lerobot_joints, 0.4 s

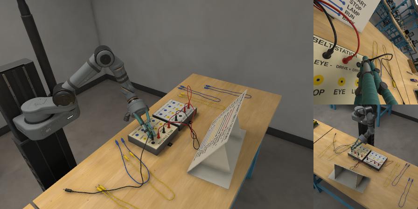R joints -44 -12 48 118 -111 70 54, 591 278 88, 80 -35 -48, 44 -19 88, 14. Torso joints 764. Base. Camera 1137 -337 832, -52 64 -56, 80 60 -5
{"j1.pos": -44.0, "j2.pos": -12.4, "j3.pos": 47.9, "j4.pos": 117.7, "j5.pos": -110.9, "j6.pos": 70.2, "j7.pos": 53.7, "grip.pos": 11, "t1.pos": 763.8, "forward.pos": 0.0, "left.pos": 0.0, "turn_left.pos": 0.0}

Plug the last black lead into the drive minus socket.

{"j1.pos": -43.6, "j2.pos": -12.2, "j3.pos": 48.2, "j4.pos": 117.2, "j5.pos": -110.2, "j6.pos": 68.4, "j7.pos": 53.6, "grip.pos": 0, "t1.pos": 763.8, "forward.pos": 0.0, "left.pos": 0.0, "turn_left.pos": 0.0}
